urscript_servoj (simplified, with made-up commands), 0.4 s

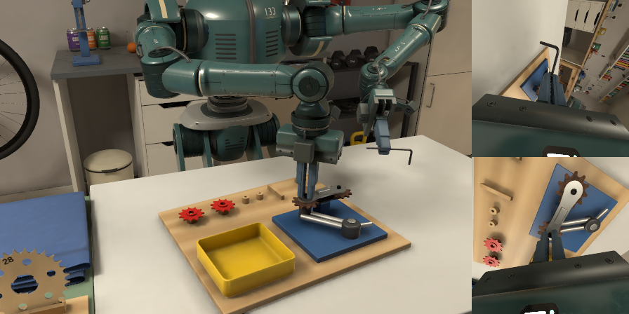R joints 82 10 -81 60 -101 93 -88, 568 -47 889, 0 0 -100, 68 73 0, 7. L joints 104 57 -126 126 9 -40 4, 515 160 926, 80 -35 -49, 45 -19 87, 3. Torso joints 347. Base. Camera 1187 -393 1271, -87 29 -41, 32 95 -1
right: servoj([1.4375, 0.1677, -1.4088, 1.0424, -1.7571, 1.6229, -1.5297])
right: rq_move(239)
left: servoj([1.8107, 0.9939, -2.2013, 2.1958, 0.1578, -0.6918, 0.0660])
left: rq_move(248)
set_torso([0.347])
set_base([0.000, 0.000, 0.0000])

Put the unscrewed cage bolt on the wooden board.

right: servoj([1.4611, 0.1690, -1.4533, 1.0367, -1.7130, 1.6013, -2.4962])
right: rq_move(255)
left: rq_move(254)
